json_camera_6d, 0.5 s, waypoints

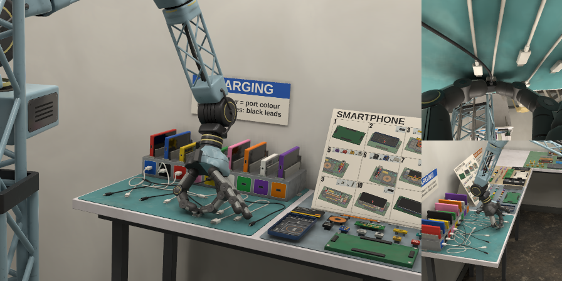R -33 186 1522, -19 95 -26, 88 4 -47, 9, tips 0 -18 157, 30 126 156, 0 14 160, -30 126 155. Camera 495, 5 -98 -20
{"arm": {"position": [-0.033, 0.186, 1.522], "rotation": [0.434, 0.321, 0.842, 0.881, 0.042, -0.471], "gripper": 0.009, "thumb": [0.000, -0.018, 0.157], "index": [0.030, 0.126, 0.156], "middle": [0.000, 0.014, 0.160], "ring": [-0.030, 0.126, 0.155]}}

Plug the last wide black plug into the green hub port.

{"arm": {"position": [-0.034, 0.187, 1.521], "rotation": [0.413, 0.332, 0.848, 0.891, 0.043, -0.451], "gripper": 0.009, "thumb": [0.000, -0.019, 0.157], "index": [0.030, 0.126, 0.156], "middle": [0.000, 0.014, 0.160], "ring": [-0.030, 0.126, 0.155]}}
